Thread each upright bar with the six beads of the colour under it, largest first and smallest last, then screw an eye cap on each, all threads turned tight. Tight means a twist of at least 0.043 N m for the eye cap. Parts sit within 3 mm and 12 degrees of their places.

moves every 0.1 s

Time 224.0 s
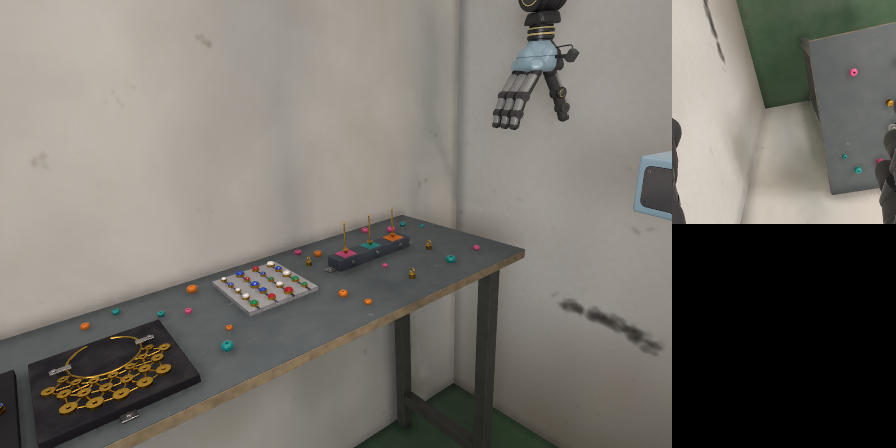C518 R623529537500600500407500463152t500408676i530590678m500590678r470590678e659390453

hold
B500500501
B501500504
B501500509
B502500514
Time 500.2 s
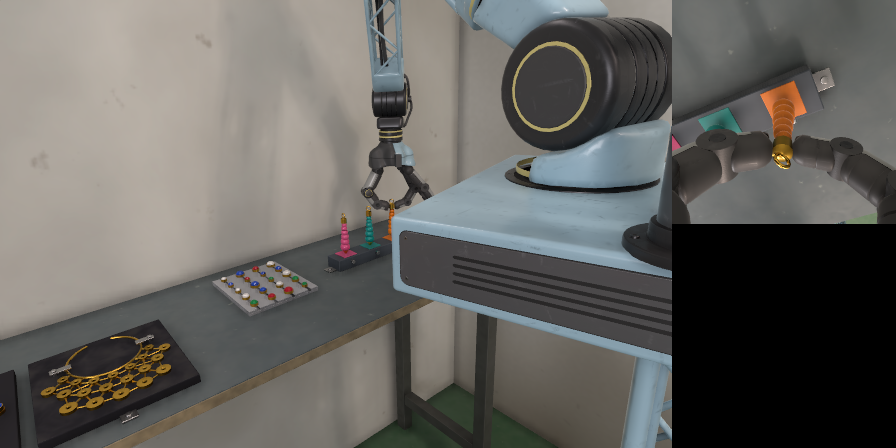C518 R533582537499600499598501519011t500480658i530613666m500515660r470613667e526422466

R500500499500555500500
R500500499499554499500e473509494
R500500499499553499500
R500500500499553500500
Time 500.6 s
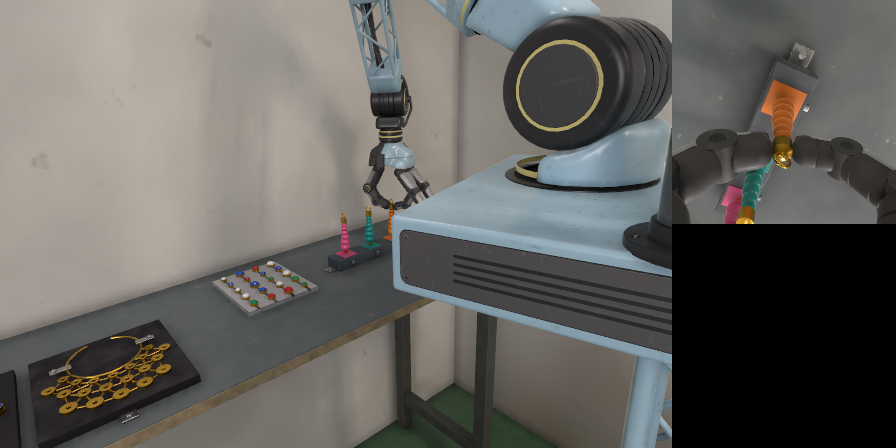C518 R533582537500600500579500438011t500480658i530613666m500515660r470613667e515425463

R500501500500553500500
R499500500500552500500
R499500500499551499500
R499501500499550499500
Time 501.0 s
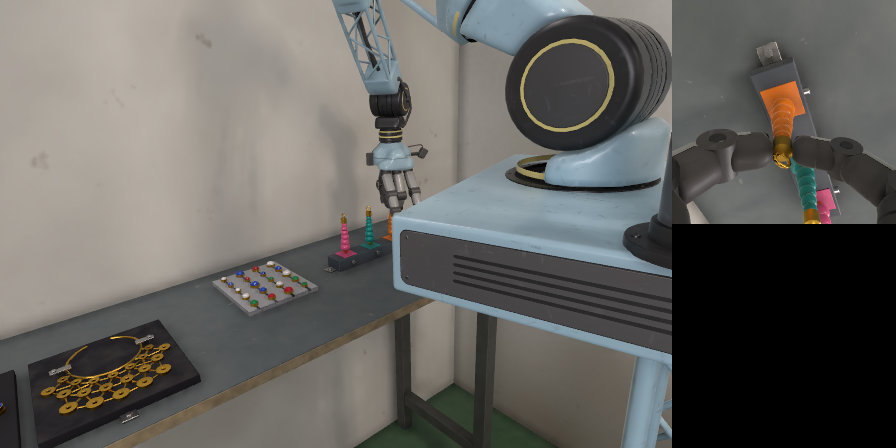C518 R532582537500600499517500402011t500480658i530613666m500515660r470613667e505431460

R499501500499548500500i500499501m500498500r500501499
R500500500500533500500
R501500500500515500500
Rt500502499i500501499r500499500
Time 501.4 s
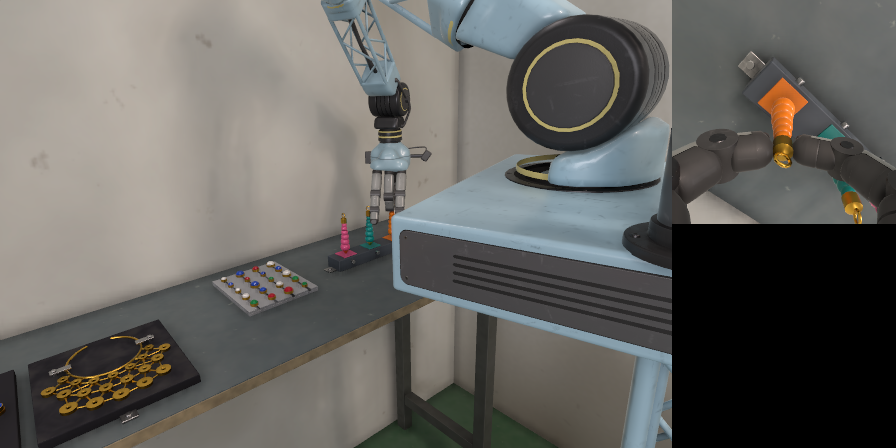C518 R532582537499600500479499402012t500481658i530613667m500515661r470614666e498435459

hold
hold
R500500500500496500500t500501499i500500499m500499499
R500500500500490500500t500501500i500499501m500499500r500501500
R500500500500475500500t500499500m500501500
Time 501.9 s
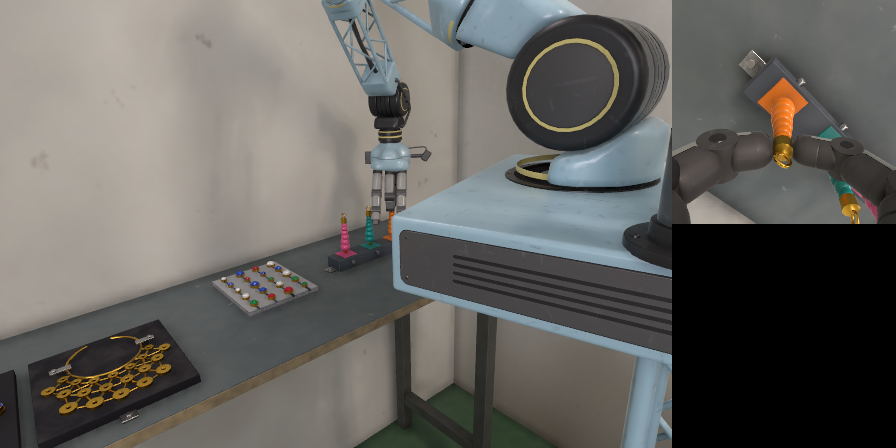C518 R532582537499600499485499401012t500481658i530613666m500516661r470613666e499434459

R501500500501460500500
R501500500501451500500t500498500m500501500
R501500500501449500500t500498500m500502500
R500500500500448500500t500496500m500504500
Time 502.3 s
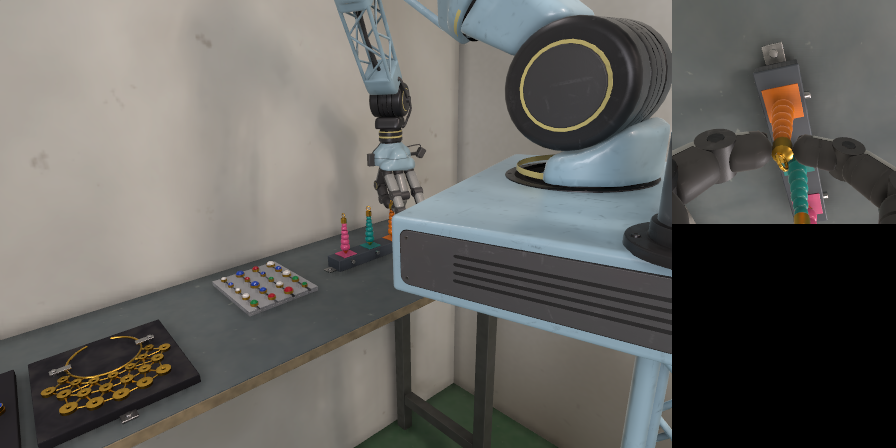C518 R533582537500600500536500407014t500479658i530613667m500517661r470613666e507429461

R500499500500448500500
R500499500500447500500t500498500i500505496m500503500r500505496
R500499500501446501500t500500499i500508493r500508494
R501500500500446501500t500501500i500509492m500501499r500509493
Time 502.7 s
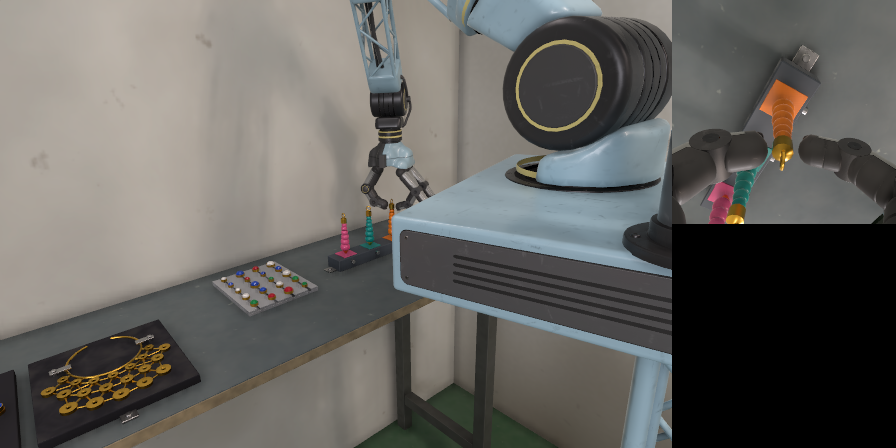C518 R533582537500600500593500464021t500476658i530616664m500521661r470617663e518424464

R501500500500445500500i500508494m500500499r500507494
R500500501501444500500i500505496
R499500501501444500500i500503498r500502498
R501499501500444500500r500504496
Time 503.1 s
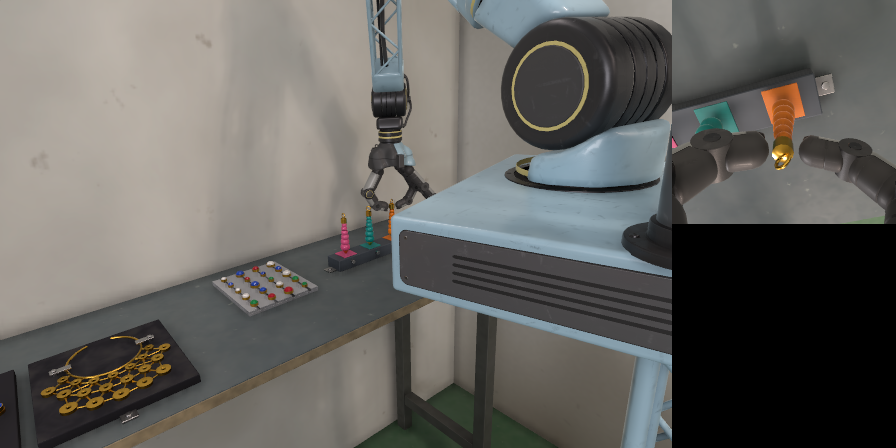C518 R533582537500600500592500540020t500477658i530624657m500521660r470621660e529421467

R500499500500444500500
R500500500500444501500
R500500500500444501500
R500499501500444500500
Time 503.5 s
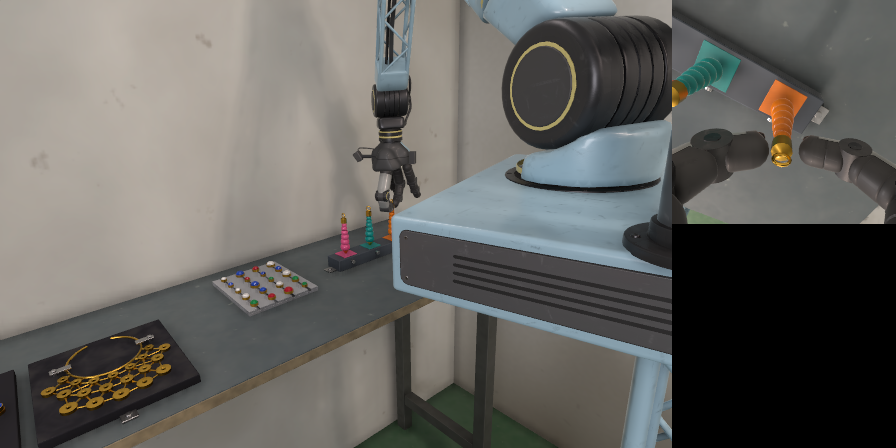C518 R533582537500600500536500593020t500477658i530625657m500521660r470622660e540419470

R499499501500444500500
R499500500500444500500
R500500500500444501500
R500500499500443501500
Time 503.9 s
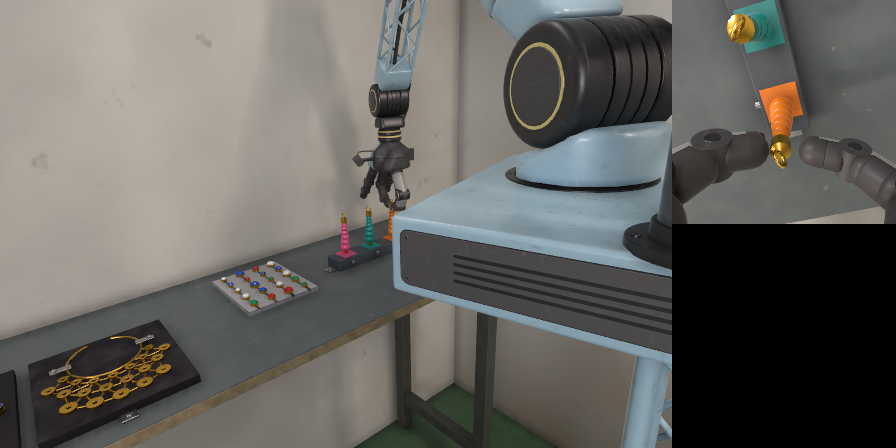C518 R532582538500600499459501591020t500477658i530625657m500521660r470622660e551419473

R499500499501444500500
R499500499501444500500
R499500500500444500500
R500500500500444500500
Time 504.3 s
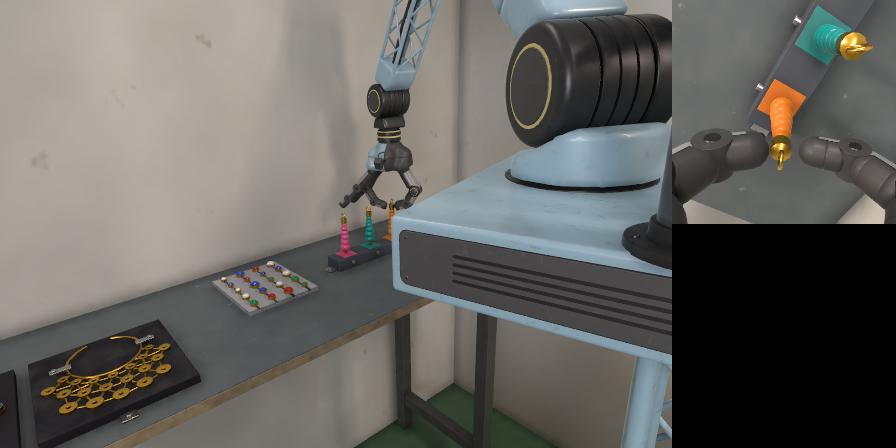C518 R532582537500600500406500534020t500477658i530625657m500521660r470622660e561420475

R500500500500444500500e533507506
R500500499500444500500
R500500499500444500500
R500500499500444501500
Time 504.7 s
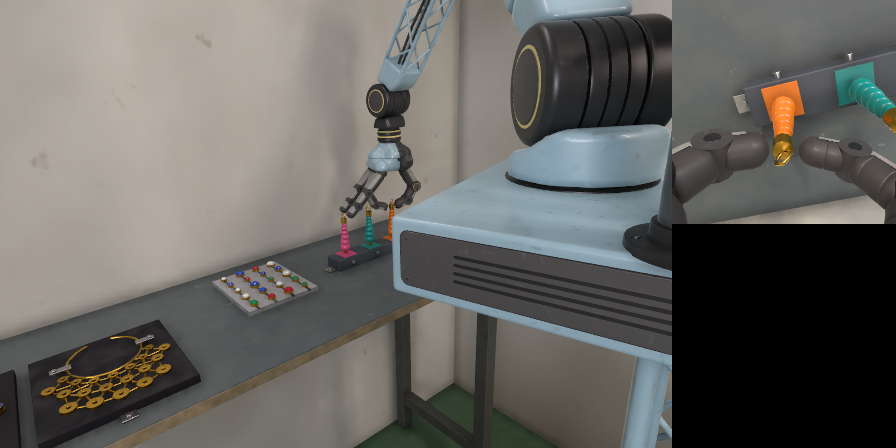C518 R532582537500600500409500458020t500477658i530625657m500521660r470622660e574422478

R500500499500445501500
R501500499501446500500
R501500499501447500500
R499500499500447500500
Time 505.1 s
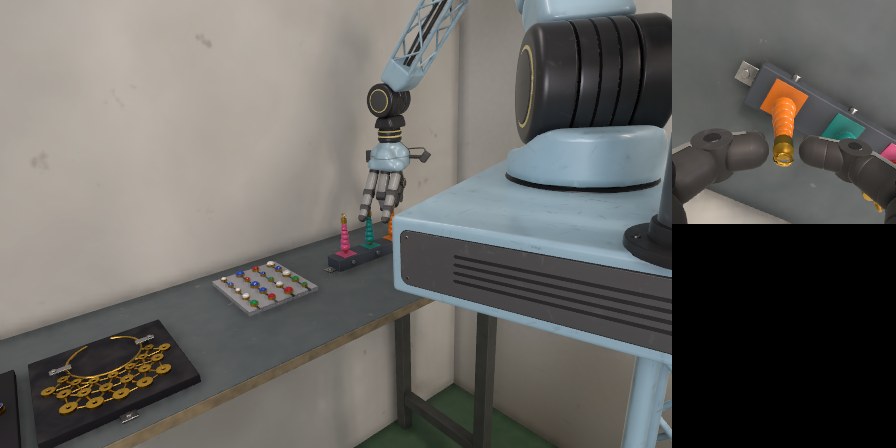C518 R532582537500600500456500410020t500477658i530625657m500521660r470622660e585426480

R501501500500447500500
R501500500500448500500
R500500499500450500500
R500499499500451500500e526516504
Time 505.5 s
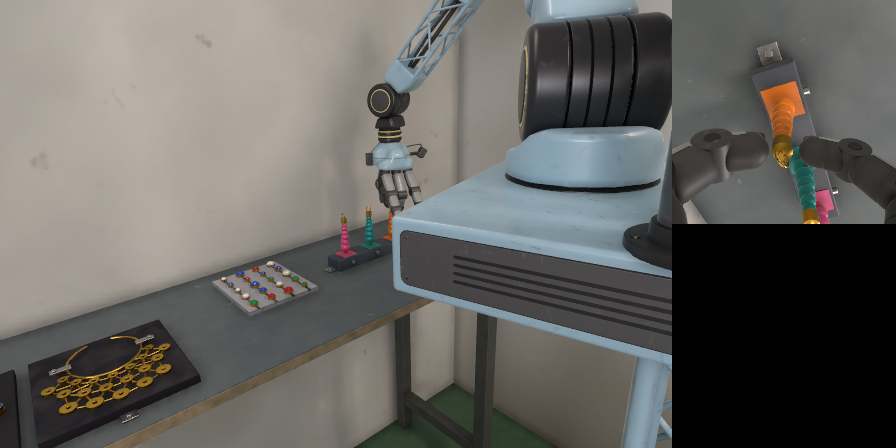C518 R532582537500600499535499406020t500477658i530625657m500521660r470622660e595432483

R500501500501463501500
R501501500501481501500
R500500500
hold
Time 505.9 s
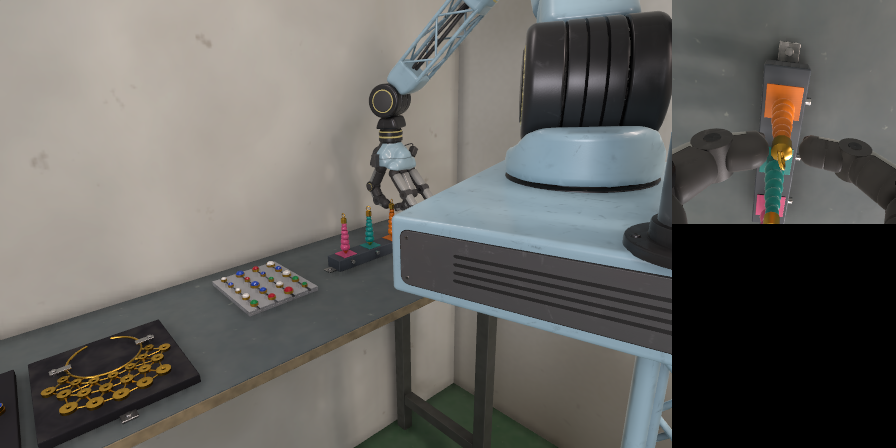C518 R532582537499600500565500424020t500477658i530625657m500521660r470622660e600435484

hold
R500500500499502499500t500502500m500498500r500503497
R499500500499504499500t500505500m500495500
R499500500500504500500
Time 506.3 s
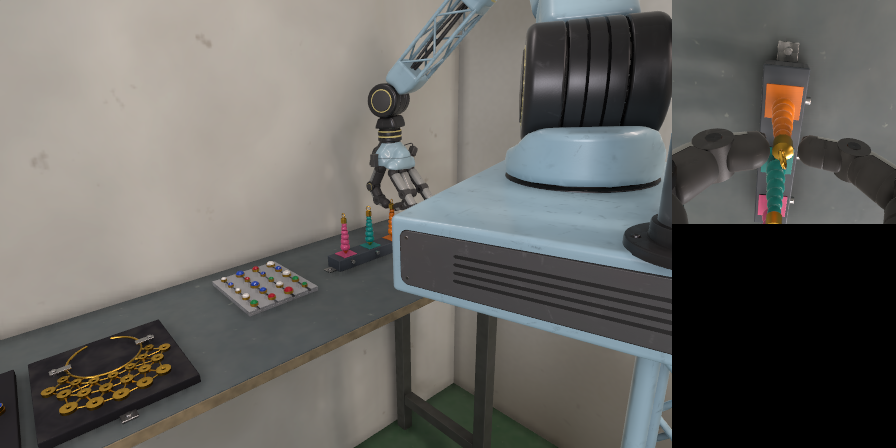C518 R532582537500600499564499423019t500478658i530625657m500520660r470621660e600435484

R501500500500504500500t500504500m500495500
R501500499500504500500t500504500m500499500
R500500500500505500500t500500499m500498499r500503497
R500500500500509500500i500497503r500501499
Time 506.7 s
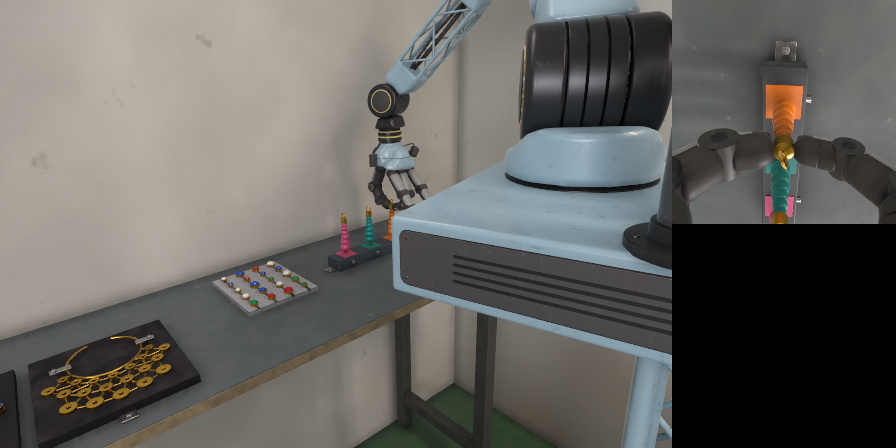C518 R532582537500600499558500419012t500481659i530625657m500517660r470621661e599435484

R500500499500515500500i500495504r500499501
R499500499500529500500t500502499i500495504m500497499r500499501
R499500500500542500500t500502499i500496503
R499499500500550500500i500495504r500499500
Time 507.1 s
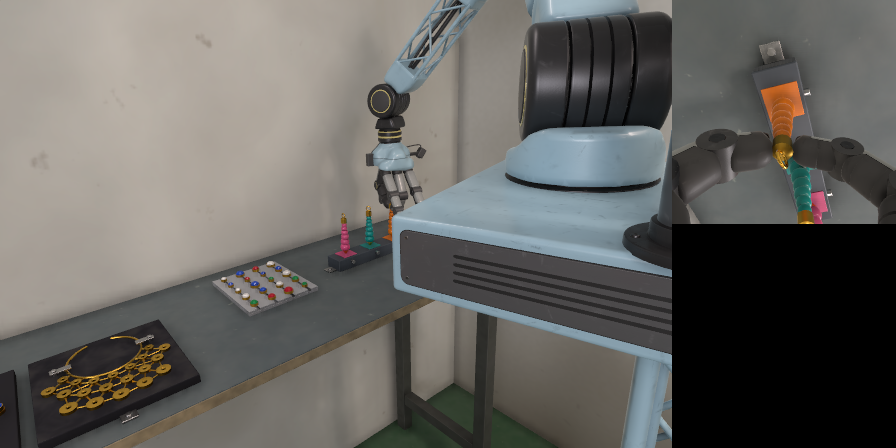C518 R532583537500600499524500403012t500480658i530619662m500515660r470619662e593431483

R499499500500551500500i500494504
R499499500500551500500i500495504e476488496
R500500500500552500500r500495503
R500500501500553500500
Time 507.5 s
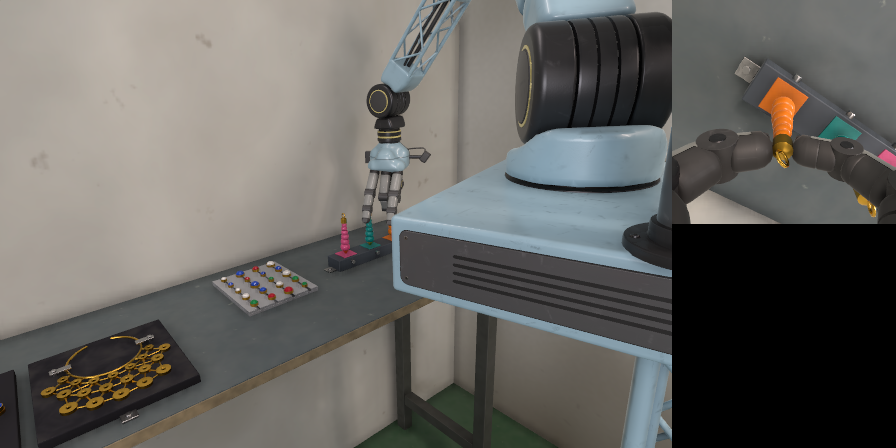C518 R532582537500600500463500407012t500480658i530614666m500515660r470617663e584426480

R500499500499555500500
R500499501499556500500
R500500501500556500500
R500500500500556499500
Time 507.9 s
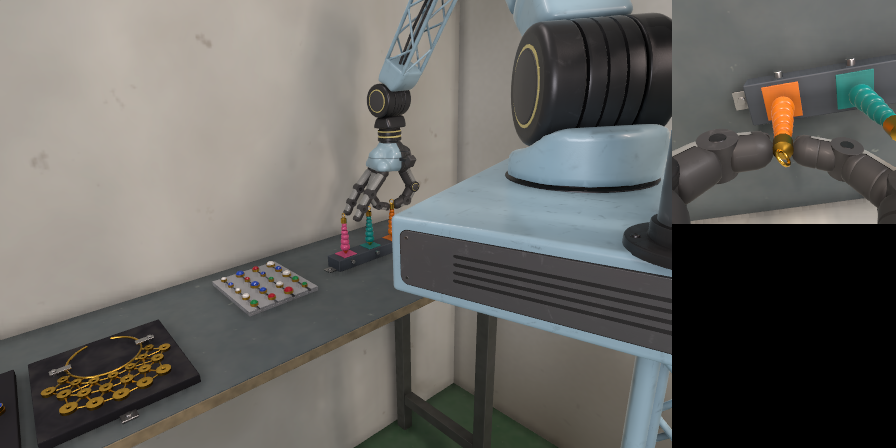C518 R532582537500600500405499469012t500481658i530613666m500515660r470613666e572422478

R500500500500557499500
R500500500500558500500
R500500500500558500500
R500499500499558500500
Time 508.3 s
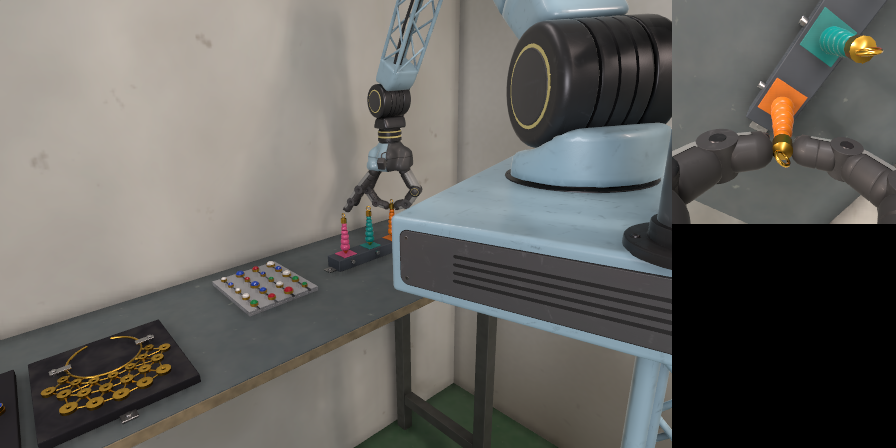C518 R532582537500600500412500547011t500480658i530613666m500515660r470612666e560419475

R500499500499558500500
R500500500500559500500
R500500500500559499500
R500500500500559499500
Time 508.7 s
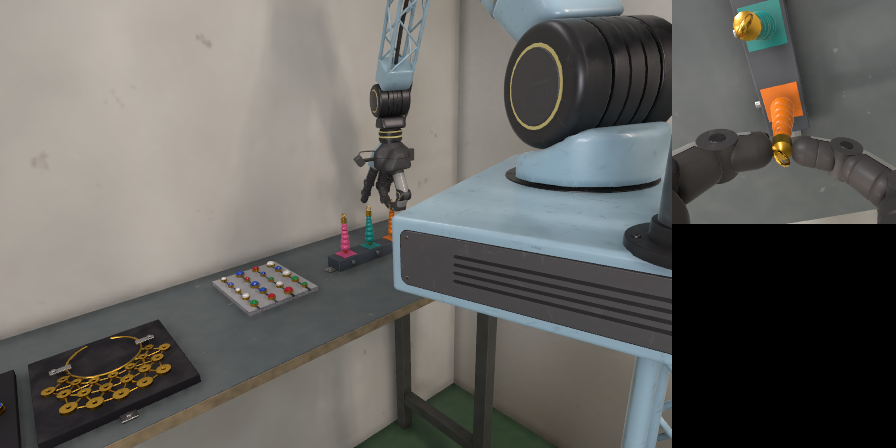C518 R533582538500600500475500597012t500480658i530613666m500515660r470612666e549419472

R500500500500558500500e473501494
R500500500500558500500m500499499
R500500500499559500500
R499500500499559499500
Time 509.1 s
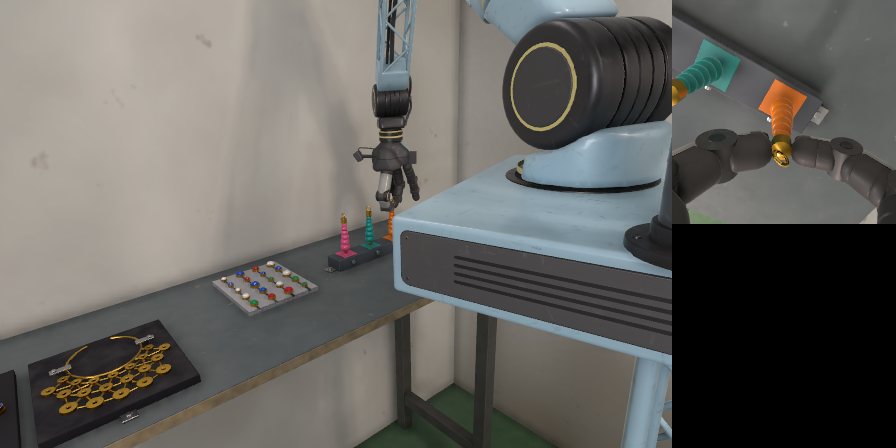C518 R533582537500600500544500590012t500480658i530613666m500515660r470612666e538419469

R500500500500559499500
R500500499500558499500
R500500499500557500500
R500500499500556500500
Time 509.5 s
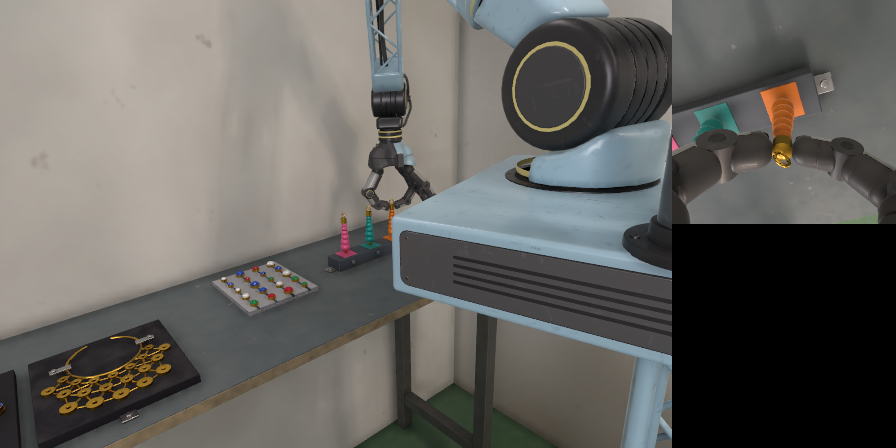C518 R533582537500600500598500519012t500480658i530613666m500515660r470612666e525422466

R500500499500555500500
R500501499499554500500e474510495
R500501499499553500500
R500500500499553499500
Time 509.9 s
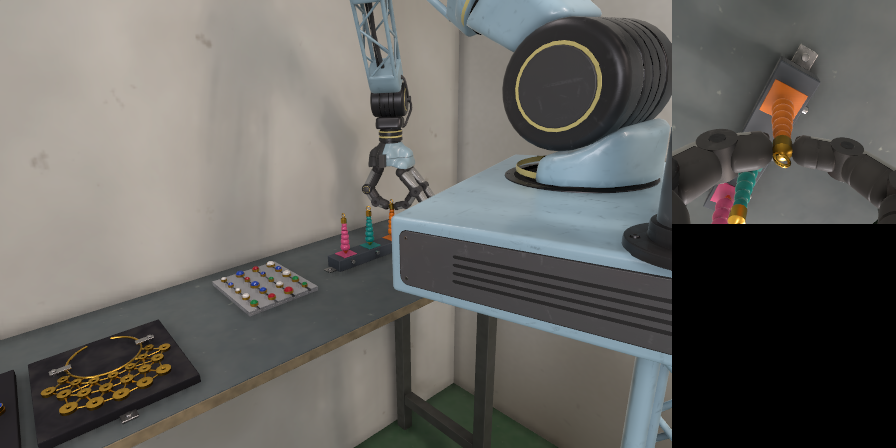C518 R533582537500600499589500454012t500480658i530613666m500515660r470612666e515426463

R500500500500553499500
R499500500500552499500
R500500500500551500500
R500500500500550500500
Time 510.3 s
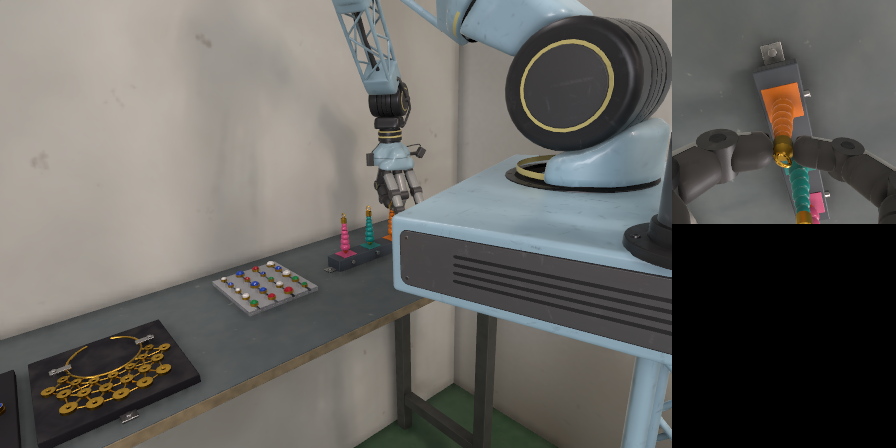C518 R533582537500600499534499406012t500481658i530613666m500516660r470612666e504431460

R500501500500548500500
R499500500500534500500
hold
R500500500
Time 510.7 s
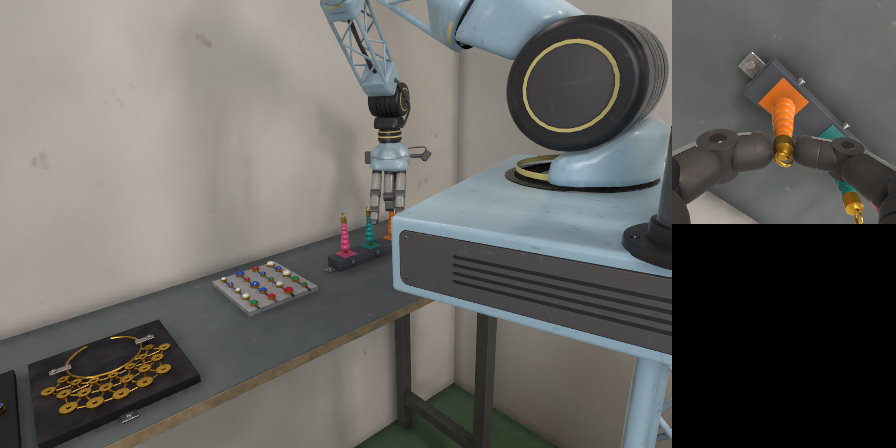C518 R532582537500600500478500402012t500481658i530613666m500516660r470612666e498435458

hold
hold
R500500500500496500500t500501500m500499500
R500500500500490500500t500501500
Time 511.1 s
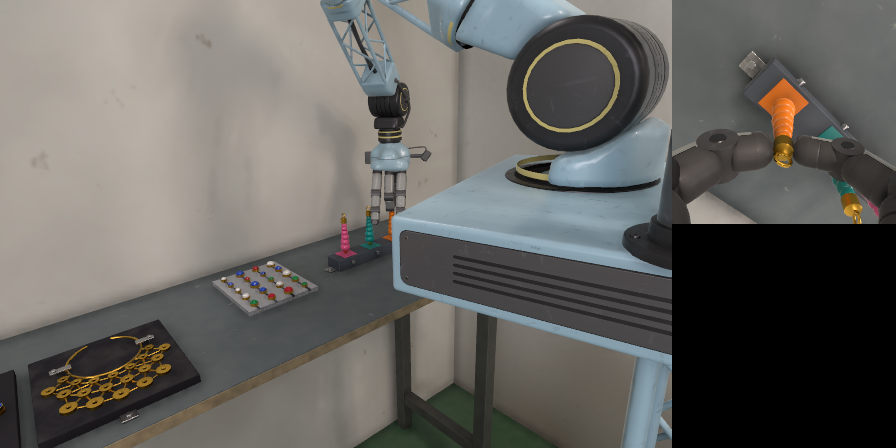C518 R532582537500600500482500402012t500481658i530613666m500516660r470612666e498435458

R500500500500475500500t500499500m500501500
R500500499500460500500
R501500499500451500500t500498500m500502500
R501500500500449500500t500498500
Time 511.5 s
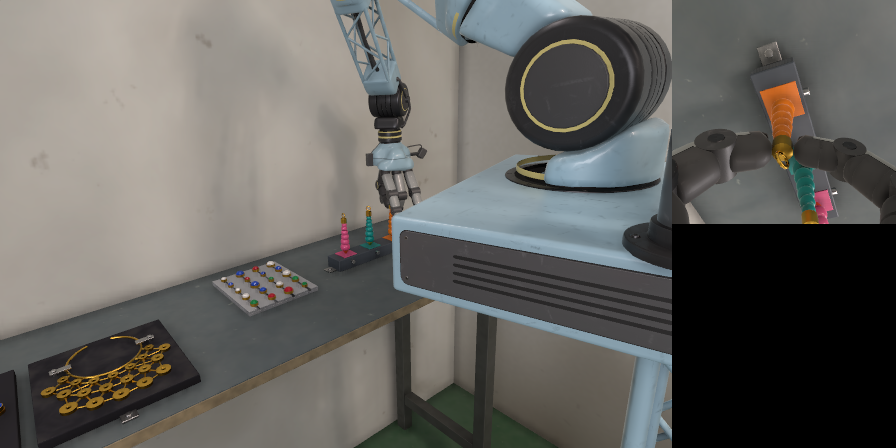C518 R532582537500600499528499404014t500479658i530613666m500517660r470612666e504431460

R501500500500448500500t500497500m500503500
R500499500500448500500t500497500
R501499500500448500500t500498500i500505496m500502500r500505497
R500499500500447501500i500508494r500508494
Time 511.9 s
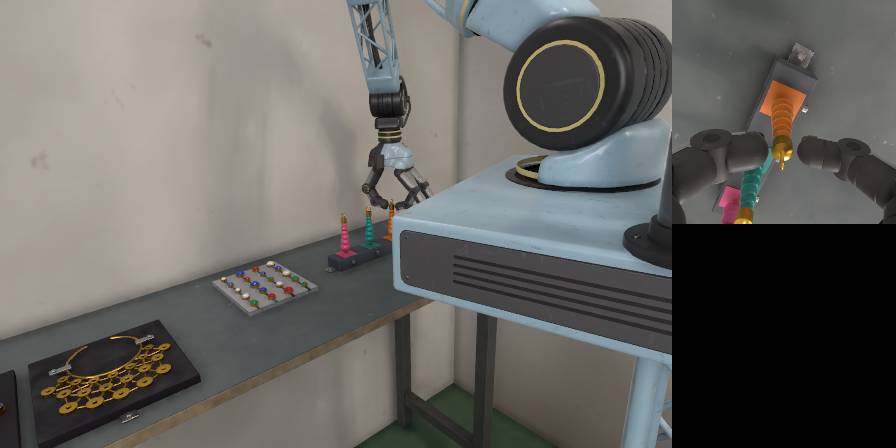C518 R533582537501600499585499447020t500477658i530614666m500520660r470613665e514426463

R501500501500446501500i500509493m500501500r500509493
R501500501501444501500i500507494r500507494
R500500500500443500500r500505496
R500499500500443500500t500501500i500502498
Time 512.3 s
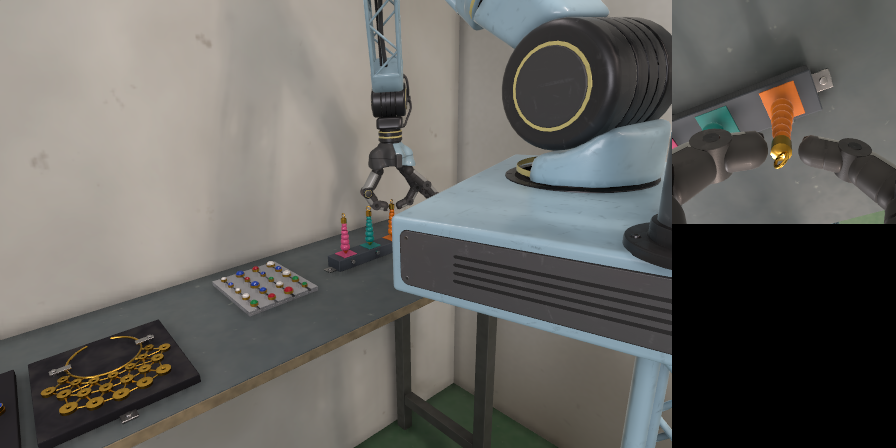C518 R533582537501600499595500532021t500476658i530622660m500520660r470623658e525422466

R500499501500443500500i500504497r500502499
R501499501500444501500
R500500500500443501500i500503497
R499500500500443501500i500501499
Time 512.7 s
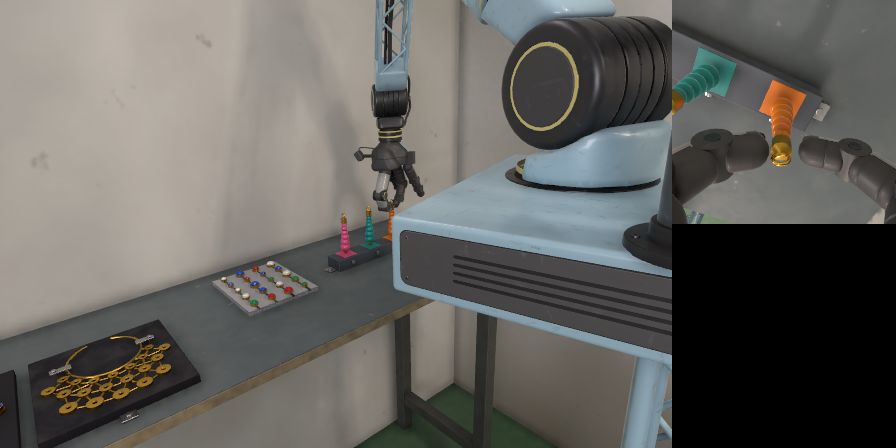C518 R533582537500600499543500590020t500477658i530625657m500521660r470625657e537419469

R499500500500443500500
R500500501500444500500
R500500500500443500500
R500500500500443501500e533500507
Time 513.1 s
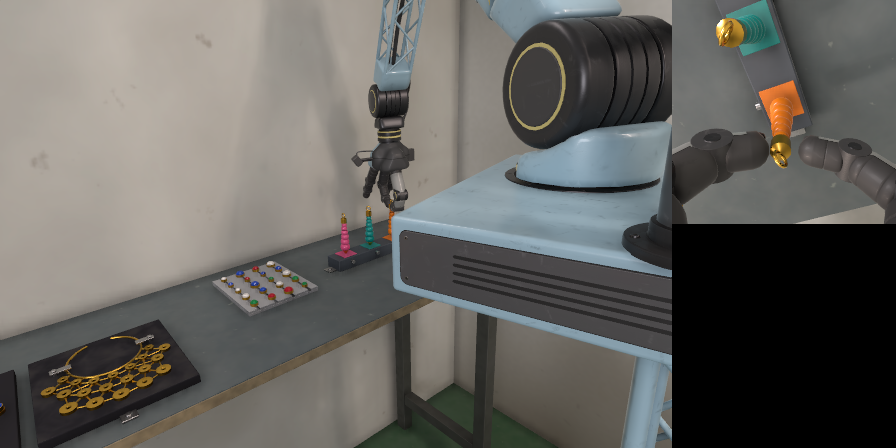C518 R533582538501600500466501594020t500477658i530625657m500521660r470625657e547419472

R499499499500443501500
R499500500500444500500
R499500500500444500500
R500500500500443500500
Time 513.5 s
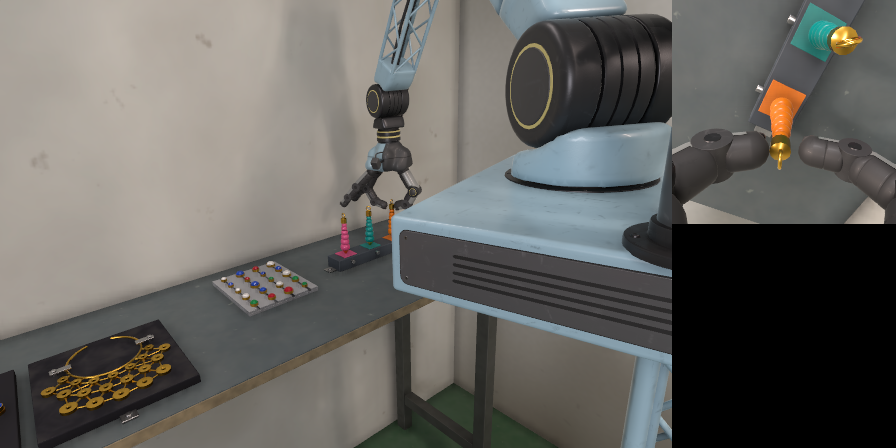C518 R532582537501600500409501541020t500477658i530625657m500521660r470625657e559419475

R500500500500443501500
R500500499500443500500
R500500499500444500500
R500500499500445500500e532509505
